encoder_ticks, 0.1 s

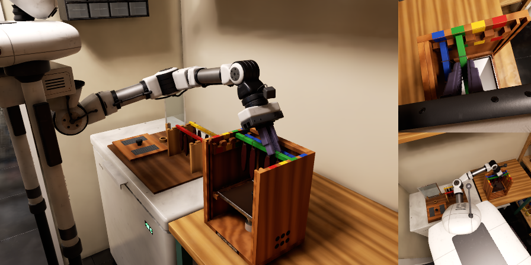R joints 13 101 79 83 78 67 3, 534 -594 1139, -12 -57 -81, -98 19 2, 11. Torso joints 687. Base. Camera -124 -1018 1504, 63 68 -38, 73 -69 -3
2200,3192,2947,2988,2936,2807,2080,11,687,0,0,2048

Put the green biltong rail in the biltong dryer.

2198,3185,2953,2993,2942,2800,2078,0,687,0,0,2048
